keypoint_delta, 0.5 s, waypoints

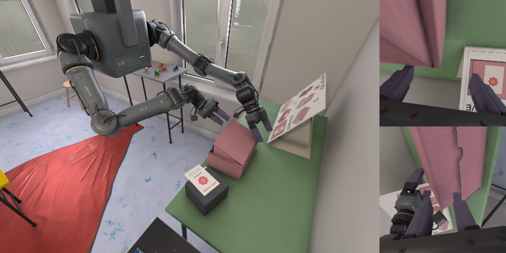R 153 481 661, 79 58 -19, -50 79 34, 35. L 341 530 615, 46 78 -43, 68 0 74, 94. Base. Camera 1420, -1 62 79, 100 2 0

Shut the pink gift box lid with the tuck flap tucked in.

R421508457493468453512470444 L482450501476497456510497516 B500500500
